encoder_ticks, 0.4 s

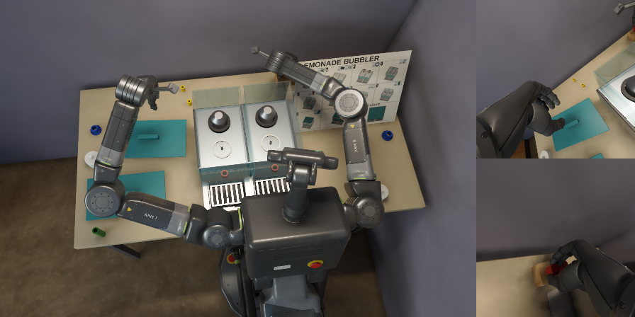R joints 121 6 -117 56 79 -78 93, 728 -102 77, -1 -1 -100, 76 -66 0, 18, tips 15 30 124, 24 64 125, 7 63 126, -9 40 61, -21 40 55. L joints 152 66 -99 94 97 -93 26, 511 378 312, -9 0 -100, -100 4 9, 28, tips 15 -25 125, 21 -68 125, 4 -68 125, -12 -68 122, -28 -71 109. Torso joints 111. Base. Camera -116 192 1343, 36 -5 -93, -12 -99 1
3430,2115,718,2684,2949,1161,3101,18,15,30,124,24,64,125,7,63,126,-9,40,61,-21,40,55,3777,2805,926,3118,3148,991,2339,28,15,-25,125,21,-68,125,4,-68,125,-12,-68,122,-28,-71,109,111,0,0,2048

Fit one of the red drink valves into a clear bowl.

3465,2106,737,2646,2994,1128,3037,3,15,37,123,23,60,124,6,59,124,-9,41,59,-21,41,53,3775,2805,925,3119,3147,993,2339,28,15,-26,125,21,-68,125,4,-68,125,-12,-68,122,-28,-70,109,112,0,0,2048
